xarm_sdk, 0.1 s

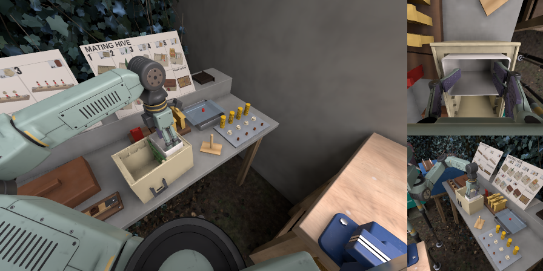R 612 17 144, -2 0 -100, -89 -46 2, 75. Base. Camera 233 -21 548, 66 -18 -73, -26 -96 0
arm.set_servo_cartesian([612.2, 17.5, 144.1, 178.9, 0.2, -62.5])
arm.set_gripper_position(533)
base.move(0.0, 0.0, 0.0)

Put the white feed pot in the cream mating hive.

arm.set_servo_cartesian([611.2, 17.8, 118.1, 179.0, 0.1, -62.5])
arm.set_gripper_position(547)
base.move(0.2, 0.0, 0.0)
